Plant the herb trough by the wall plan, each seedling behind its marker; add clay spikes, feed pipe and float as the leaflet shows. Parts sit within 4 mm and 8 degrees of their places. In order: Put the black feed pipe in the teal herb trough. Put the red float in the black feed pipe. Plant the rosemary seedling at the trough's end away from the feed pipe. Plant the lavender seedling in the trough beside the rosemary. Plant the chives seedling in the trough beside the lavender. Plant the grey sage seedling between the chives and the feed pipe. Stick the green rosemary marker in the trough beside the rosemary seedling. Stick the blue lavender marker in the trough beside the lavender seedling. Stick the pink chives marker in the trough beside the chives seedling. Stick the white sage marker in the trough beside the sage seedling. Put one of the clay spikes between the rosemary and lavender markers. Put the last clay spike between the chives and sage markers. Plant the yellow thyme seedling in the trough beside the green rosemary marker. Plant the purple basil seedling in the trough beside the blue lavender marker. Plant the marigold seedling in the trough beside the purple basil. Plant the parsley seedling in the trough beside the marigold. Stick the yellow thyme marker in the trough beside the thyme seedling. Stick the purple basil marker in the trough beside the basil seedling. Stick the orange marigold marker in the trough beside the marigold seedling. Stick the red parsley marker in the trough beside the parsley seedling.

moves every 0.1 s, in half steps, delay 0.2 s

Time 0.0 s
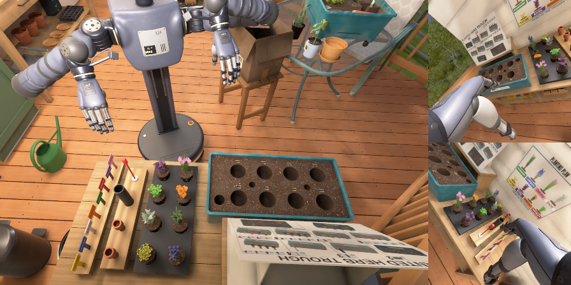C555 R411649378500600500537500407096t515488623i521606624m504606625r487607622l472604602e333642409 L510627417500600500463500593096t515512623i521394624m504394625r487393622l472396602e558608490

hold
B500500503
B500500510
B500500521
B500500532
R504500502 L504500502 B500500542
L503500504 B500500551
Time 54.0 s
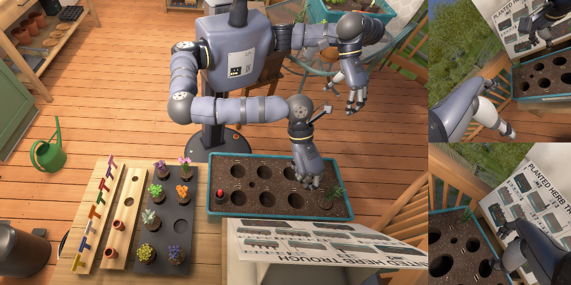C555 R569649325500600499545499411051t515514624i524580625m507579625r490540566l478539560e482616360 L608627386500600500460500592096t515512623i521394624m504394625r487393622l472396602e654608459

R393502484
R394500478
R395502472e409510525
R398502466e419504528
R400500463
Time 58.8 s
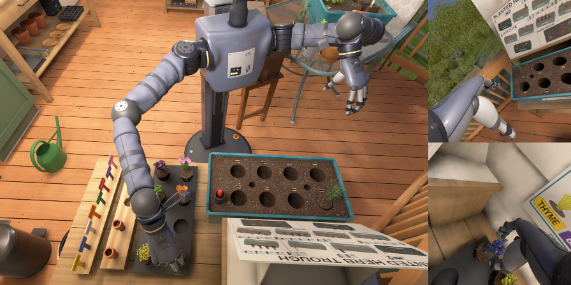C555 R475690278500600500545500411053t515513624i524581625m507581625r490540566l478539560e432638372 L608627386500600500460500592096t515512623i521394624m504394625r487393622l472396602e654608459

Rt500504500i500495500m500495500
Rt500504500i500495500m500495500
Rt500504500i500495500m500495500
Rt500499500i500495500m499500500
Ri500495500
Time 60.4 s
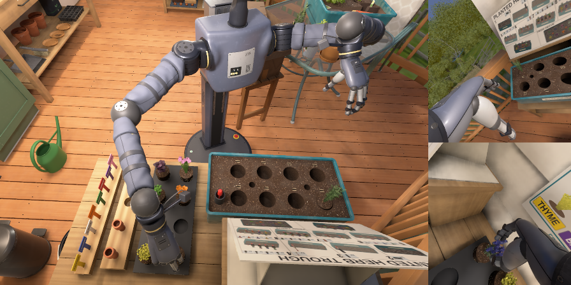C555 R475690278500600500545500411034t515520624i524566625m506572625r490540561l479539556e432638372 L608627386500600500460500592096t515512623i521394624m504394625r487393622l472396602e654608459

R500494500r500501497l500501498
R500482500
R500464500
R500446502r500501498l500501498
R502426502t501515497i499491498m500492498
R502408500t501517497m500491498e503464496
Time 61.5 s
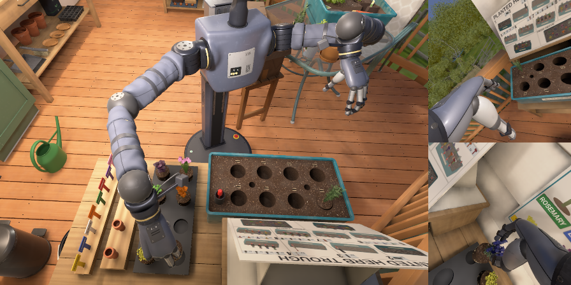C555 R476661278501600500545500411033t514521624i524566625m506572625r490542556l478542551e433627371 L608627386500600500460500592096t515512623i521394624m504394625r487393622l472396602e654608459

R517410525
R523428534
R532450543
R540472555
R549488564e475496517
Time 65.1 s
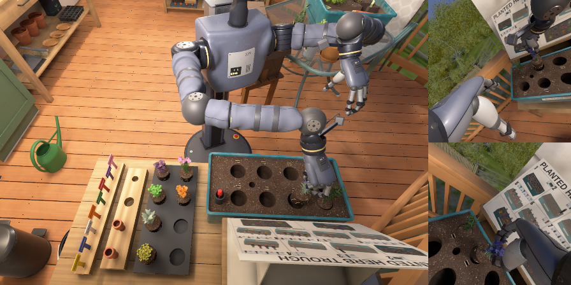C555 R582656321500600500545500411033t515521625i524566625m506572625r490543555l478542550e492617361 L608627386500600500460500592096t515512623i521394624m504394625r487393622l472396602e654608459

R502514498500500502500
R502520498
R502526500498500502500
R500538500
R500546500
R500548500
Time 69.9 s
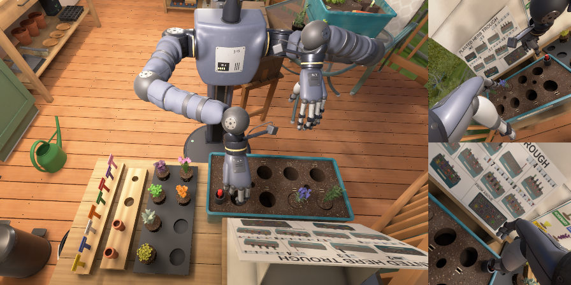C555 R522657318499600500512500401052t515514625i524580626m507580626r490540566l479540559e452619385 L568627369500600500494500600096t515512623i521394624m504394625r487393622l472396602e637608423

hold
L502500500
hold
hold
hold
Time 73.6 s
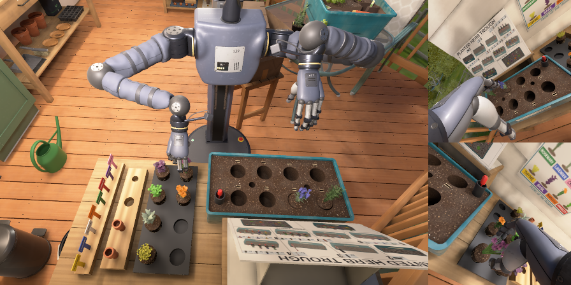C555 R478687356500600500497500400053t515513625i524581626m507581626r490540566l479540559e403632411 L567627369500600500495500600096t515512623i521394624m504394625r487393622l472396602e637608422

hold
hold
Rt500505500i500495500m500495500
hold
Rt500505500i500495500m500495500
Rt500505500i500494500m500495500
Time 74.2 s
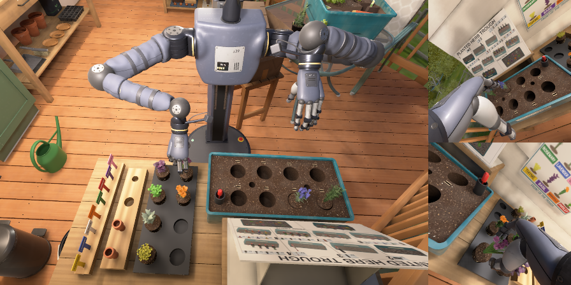C555 R478688356500600500497500400049t515515625i524578626m507579626r490540566l479540559e403633411 L567627369500600500495500600096t515512623i521394624m504394625r487393622l472396602e637608422

Ri500494500m500495500
Rt500504500i500493500m500494500
Rt500505500i500493500m500494500
Rt500505500i500493500m500494500
Rt500505500i500493500m500494500
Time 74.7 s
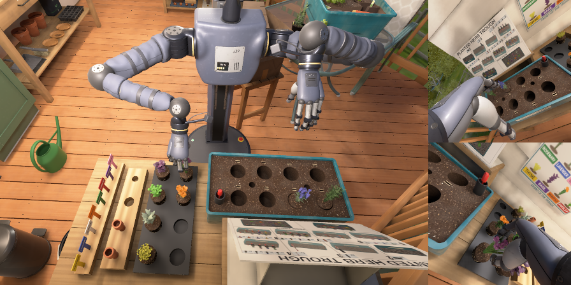C555 R478688356500600500497500400035t515521625i524570626m507571626r490540566l479540559e403633411 L567627369500600500495500600096t515512623i521394624m504394625r487393622l472396602e637608422

Rt500504499i500497499m500498499
Rt501512497i499495498m499495498r500500498l500500499
R500502502t502520495i499492497m499493497r500500497l500500497
Rt502516496i499493498m500494497l501500497
R500500500i499492498m500492497r500500497
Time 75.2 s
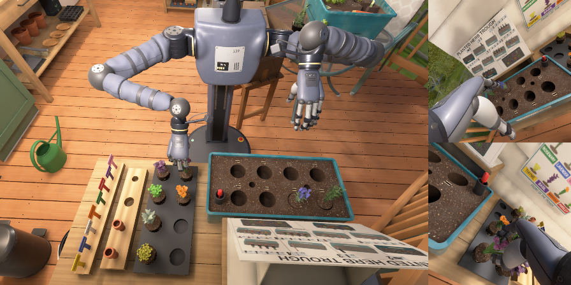C555 R478688356500600500497500400028t515523625i524565626m507567626r490540565l479540559e403633411 L567627369500600500495500600096t515512623i521394624m504394625r487393622l472396602e637608422

Rr500500497l501501498
Rt501515497l500500498
Rr500500497l500500498
R500494500l500500498
R500482500t501515496r500501497l500501498
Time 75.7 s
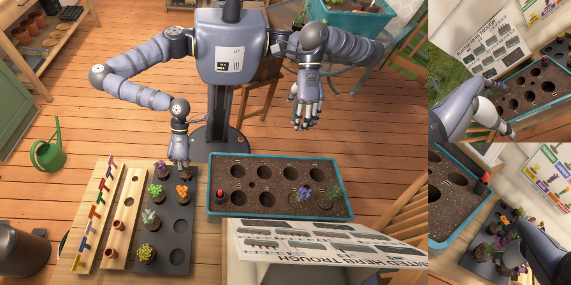C555 R478688356500600500497500400026t515525624i524564626m506567625r490540561l479540555e403633411 L567627369500600500495500600096t515512623i521394624m504394625r487393622l472396602e637608422

R500464500
R500446500
R502428500t502516496i498492498r499501499l500501498
R506414499t502518495i498491497m500491497r499501499e509458494
R513408495t502520495i498490497m500490497e514452489
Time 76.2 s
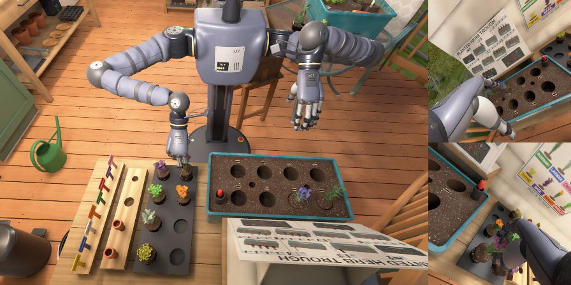C555 R478680356500600500497500400026t515524624i524564626m506567625r490541557l479541552e403631412 L567627369500600500495500600096t515512623i521394624m504394625r487393622l472396602e637608422

R521408491t502521494i499489497r500501499
R528416488
R535424484m499490496r500501499
R543432481
R551438479
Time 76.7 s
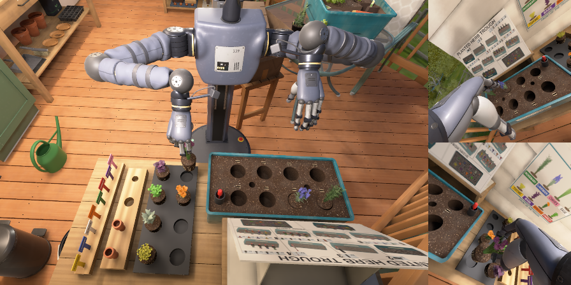C555 R483656354500600500497500400026t515525624i524564626m507567625r490542556l478542551e407620408 L567627369500600500495500600096t515512623i521394624m504394625r487393622l472396602e637608422

R562446474e562462464
R573454468e574464462
R580462464e582470462
R584472464e587476465
R590480460e591482468
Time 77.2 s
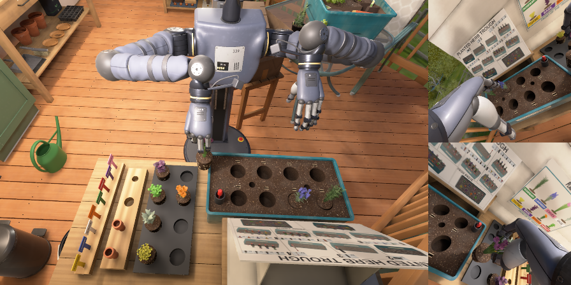C555 R499641347500600501497501400025t515525624i525564626m506567625r490543556l478542551e423610398 L567627369500600500495500600096t515512623i521394624m504394625r487393622l472396602e637608422

R596484459e600486470
R599488458e605490475
R599492456e609492483
R597498457e609496491
R592504460e608500497
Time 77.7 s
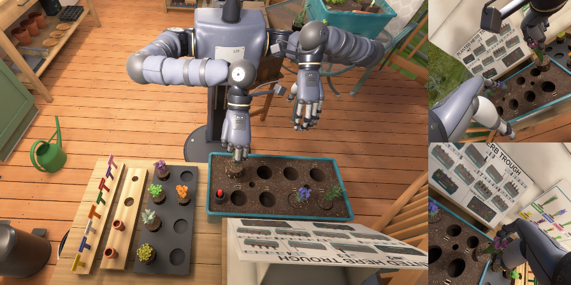C555 R525636336500600501497501400025t515525624i525564626m506567625r490543556l478542551e449605390 L567627369500600500495500600096t515512623i521394624m504394625r487393622l472396602e637608422

R584514464
R574524466
R563538470
R550550477
R534554485
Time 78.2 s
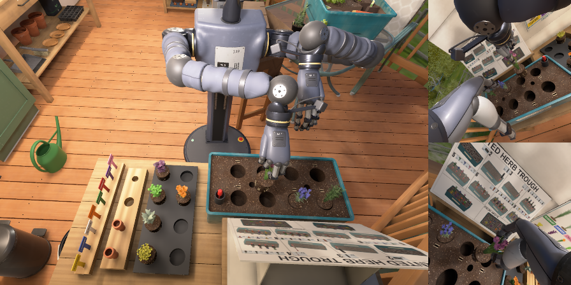C555 R549640325500600501497501400025t515525624i525564626m506567625r490543556l478542551e478607390 L568627369500600500495500600096t515512623i521394624m504394625r487393622l472396602e637608422

R516554490
R507546494
R503532497
R500516500
Rt503521494i497489496
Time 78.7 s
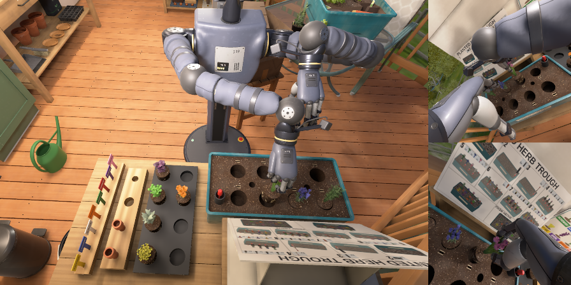C555 R555653322500600500497500400025t515525624i525564626m506567625r490543556l478542551e488615390 L567627369500600500495500600096t515512623i521394624m504394625r487393622l472396602e637608422

hold
hold
hold
hold
R500506500
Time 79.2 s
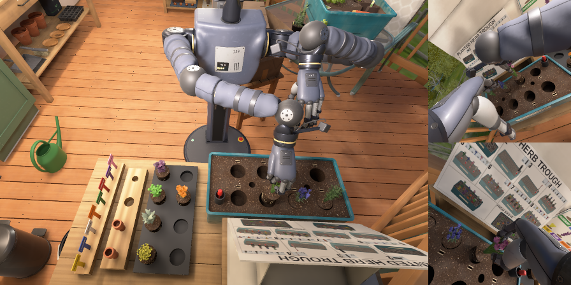C555 R555655322500600500497500400025t515525624i523564625m506566625r490543556l478542551e488616390 L567627369500600500495500600096t515512623i521394624m504394625r487393622l472396602e637608422

R500514500
R498522498502502498500
R498528498e493508497
R500538500
R500546500
R500548500
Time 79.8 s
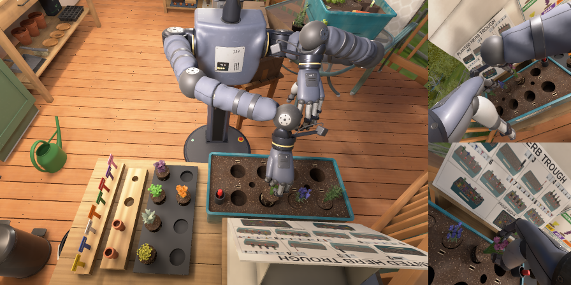C555 R555659322501600501496501400025t515525624i523564625m506566625r490543556l478542551e487618389 L568627369500600500495500600096t515512623i521394624m504394625r487393622l472396602e637608422

R498544500
R498532502
R500520502
R500508500
hold
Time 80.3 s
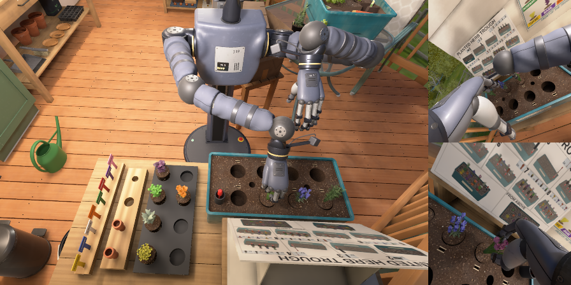C555 R555671322501600501496501400025t515525624i523564625m506566625r490543556l478542551e486624388 L568627369500600500495500600096t515512623i521394624m504394625r487393622l472396602e637608422

R500504500
hold
Rt502516496i499492498m500493498
Rt500505499i500497499m500498499
Rt500499500i500501500m500501500
Rt500498500i500502500m500502500
Rt500497500i500503500m500503500
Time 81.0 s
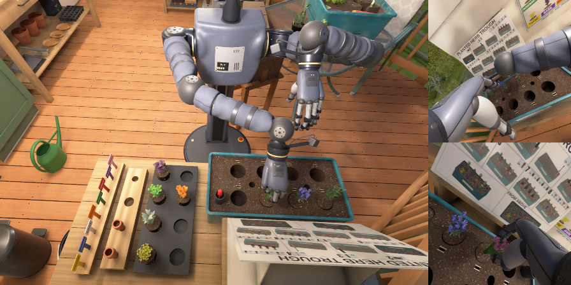C555 R555672322501600501496501400027t515524624i523564625m506567625r490543556l478542551e486624388 L567627369500600500495500600096t515512623i521394624m504394625r487393622l472396602e637608422

Rt500496500i500504500m500504500
Rt500490500i500513500m500511500r500500503l500499504
Rt500493500i500512500r500499504l500499503
Rr500498507l501498506
Rr500499504l500500503
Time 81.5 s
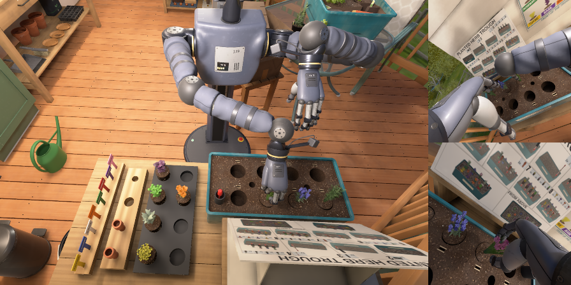C555 R555672322501600501496501400043t515516624i523574626m506575625r490543557l478541552e486625388 L567627369500600500495500600096t515512623i521394624m504394625r487393622l472396602e637608422

Rr500501504l500500503
Rr500500503l500500502
R500498500r500500503
R500488500
R500474500r500499501l501500501
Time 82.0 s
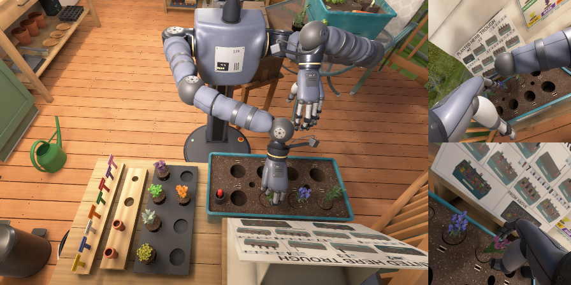C555 R555672322501600501496501400051t515514624i523579625m506579625r490541564l478540558e486625388 L567627369500600500495500600096t515512623i521394624m504394625r487393622l472396602e637608422

R500456500
R498442500
R496440501l500499501e501464506
R490444500
R469462496
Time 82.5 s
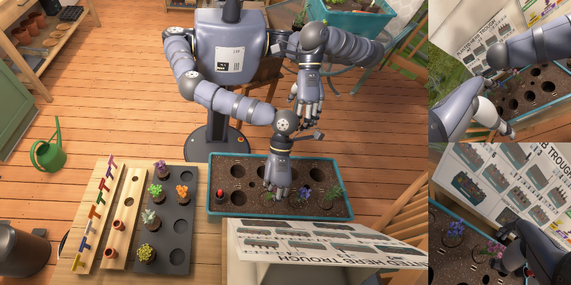C555 R555663322501600501496501400051t515514624i523579625m506580625r490540566l479540559e486621389 L568627369500600500495500600096t515512623i521394624m504394625r487393622l472396602e637608422

R445480489500502500500
R419498485500504500500
R400512482500506500500e409502487
R394522484500508500500e406506491
R394522484500508500500e409510497
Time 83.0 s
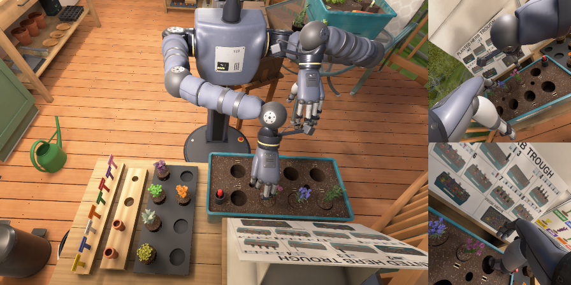C555 R544655320501600500495500400051t515514624i523579625m506580625r490540566l479539560e476616387 L568627369500600500495500600096t515512623i521394624m504394625r487393622l472396602e637608422

R394522484500508500500e413510502
R394522484500508502500
R394524484502508502500
R394524482502508500500
R396522481500508500500
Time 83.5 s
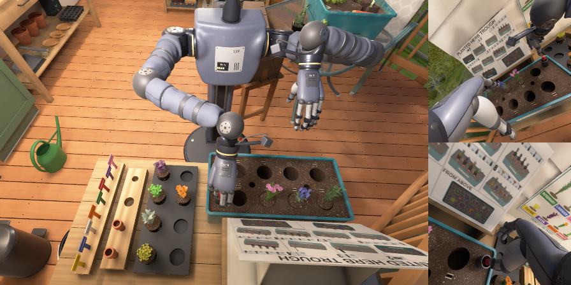C555 R512662315500600500487500401051t515514624i523579625m506580625r490540566l479539560e451618387 L568627369500600500495500600096t515512623i521394624m504394625r487393622l472396602e637608422

R396522483500508500500e436512518
R394522484500510500500e439508521
R394522484500508502500e443512522
R394522484500508502500e448512523
R396522483500508500500e450512525
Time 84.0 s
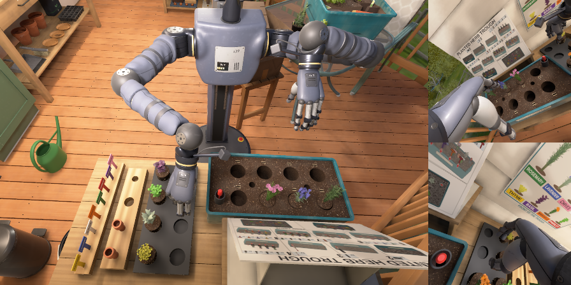C555 R483668310501600500478500402051t515514624i523579625m506580625r490540566l479539560e432622391 L567627369500600500495500600096t515512623i521394624m504394625r487393622l472396602e637608422

R404522484500508500500e461510521
R415518485
R432518490498504500500
R449518492
R468520495
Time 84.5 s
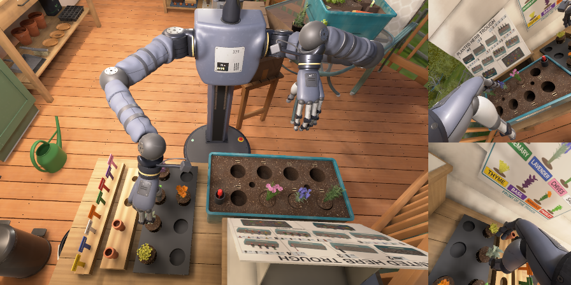C555 R457674306500600500473500404051t515514624i523579625m506580625r490540566l479539560e420626397 L567627369500600500495500600096t515512623i521394624m504394625r487393622l472396602e637608422

R485518497
hold
hold
hold
hold
